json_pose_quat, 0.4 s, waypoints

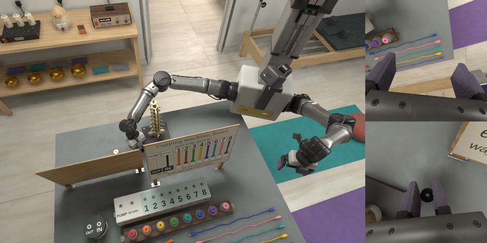R 482 -621 69, 32 48 -82, 83 -55 0, 22. L 560 80 393, 0 0 -100, 0 100 0, 94. Base. Camera 1002 -340 1258, -54 -7 -84, -20 98 5
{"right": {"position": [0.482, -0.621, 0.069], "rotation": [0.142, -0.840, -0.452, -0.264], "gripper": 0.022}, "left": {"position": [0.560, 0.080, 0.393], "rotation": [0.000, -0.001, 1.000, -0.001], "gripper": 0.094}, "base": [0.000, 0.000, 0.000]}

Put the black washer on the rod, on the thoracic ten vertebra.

{"right": {"position": [0.468, -0.658, 0.211], "rotation": [0.095, -0.904, -0.305, -0.285], "gripper": 0.013}}
